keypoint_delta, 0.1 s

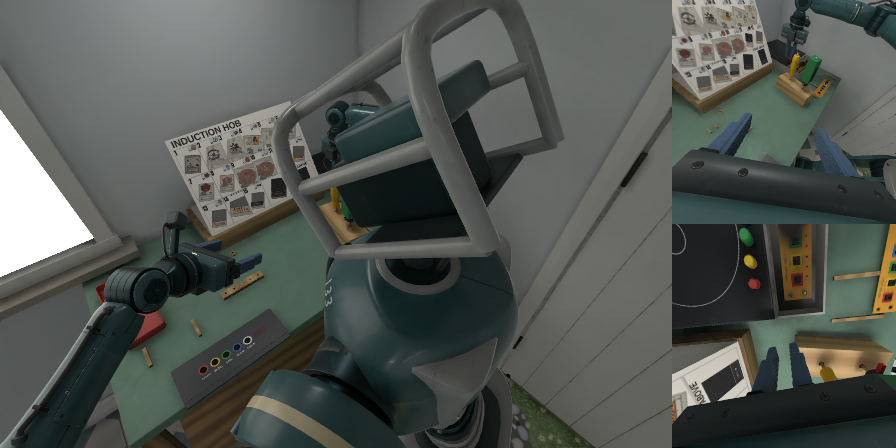R -9 604 920, -2 100 0, 73 1 -69, 17. L -212 464 442, 35 50 79, 92 0 -40, 86. Base. Camera 1488, -2 67 75, 100 3 0

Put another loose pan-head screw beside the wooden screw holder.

R541521519503499502499499498 L500500500 B500500500
